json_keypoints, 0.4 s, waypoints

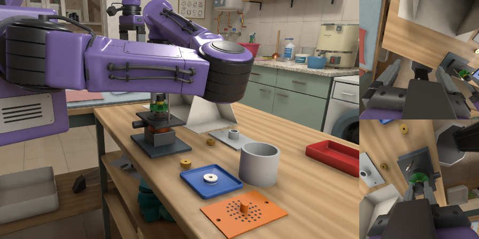R 407 -118 155, 0 0 -100, -93 37 0, 26. L 490 145 259, 0 0 -100, 0 -100 0, 94. Base. Camera -65 -711 328, 65 70 -31, 74 -68 2
{"right": {"points": [407.3, -117.9, 275.2, 428.4, -126.5, 155.2, 386.0, -109.4, 155.2]}, "left": {"points": [490.4, 145.3, 378.5, 490.3, 88.3, 258.5, 490.3, 202.3, 258.5]}, "base": [0.0, 0.0, 0.000]}

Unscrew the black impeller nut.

{"right": {"points": [407.4, -117.1, 275.1, 433.8, -132.4, 155.2, 381.1, -102.2, 155.1]}, "left": {"points": [490.2, 145.0, 378.7, 490.2, 88.0, 258.7, 490.2, 202.0, 258.7]}}
